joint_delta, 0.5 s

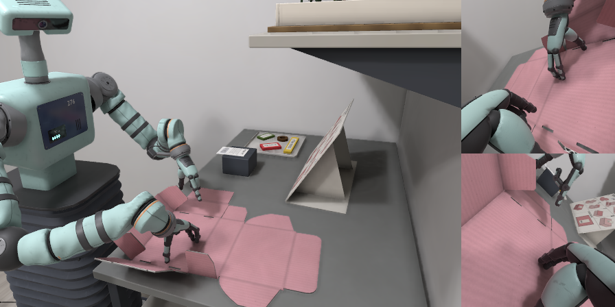R joints 37 33 -24 89 91 -85 -14, 507 -145 13, 2 3 -100, 37 93 3, 81, tips 13 -10 102, 17 89 104, 4 90 105. L joints 37 16 -29 111 59 -110 53, 465 35 77, 0 0 -100, -85 53 0, 61, tips 13 11 103, 13 -88 104, 5 -37 63. Torso joints 276. Base. Camera 842 -782 578, -26 88 -39, 96 27 -3

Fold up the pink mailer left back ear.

R493512502483518490475491t500504501i500500500m500486503 L596523537269590689181466t500486495i500520487m500500500 B500500500
